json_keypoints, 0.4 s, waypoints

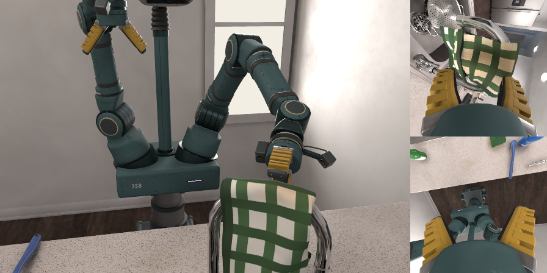R 444 -138 521, 0 0 -100, 0 -100 0, 87. L 777 152 309, 78 -46 -42, 36 -21 91, 69. Camera 1304 -86 625, -92 18 -35, 19 98 0
{"right": {"points": [444.2, -138.2, 641.4, 444.1, -84.5, 521.5, 444.0, -191.5, 521.3]}, "left": {"points": [683.1, 207.1, 359.4, 793.1, 142.6, 349.2, 760.7, 161.3, 268.6]}}

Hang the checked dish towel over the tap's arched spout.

{"right": {"points": [443.8, -138.0, 641.6, 443.8, -84.4, 521.6, 443.7, -191.4, 521.5]}, "left": {"points": [625.0, 240.8, 383.4, 737.5, 175.1, 379.2, 700.6, 196.5, 286.8]}}
